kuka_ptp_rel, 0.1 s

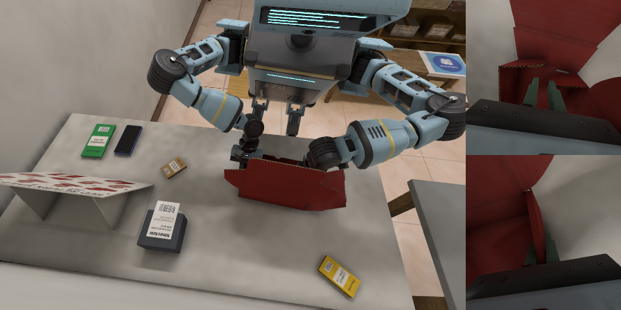R joints 142 24 -125 126 -127 66 -66, 494 -99 24, 55 1 -84, 0 -100 -2, 10. L joints 142 27 -112 103 -72 75 -20, 483 112 72, -7 0 -100, 100 0 -7, 19. Torso joints 317. Base. Camera 859 -67 770, -52 -10 -85, -22 98 1

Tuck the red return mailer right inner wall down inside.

R: PTP_REL {A1 0.71, A2 0.24, A3 0.55, A4 0.40, A5 0.95, A6 0.23, A7 -0.43}
R: GRIP(13.2)
L: PTP_REL {A1 0.03, A2 0.03, A3 0.00, A4 0.10, A5 -0.02, A6 -0.02, A7 0.07}
L: GRIP(19.5)
